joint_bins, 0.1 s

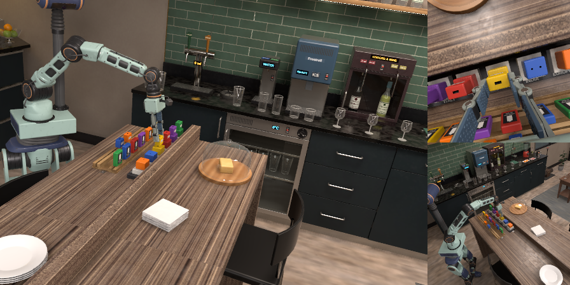R joints -20 42 33 70 -26 64 14, 533 403 129, 14 11 -98, 63 -78 0, 39. Torso joints 451. Base. Camera 2030 -442 842, -73 57 -39, 57 81 12

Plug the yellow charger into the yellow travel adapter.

128 130 128 128 128 127 128 0 128 128 128 128
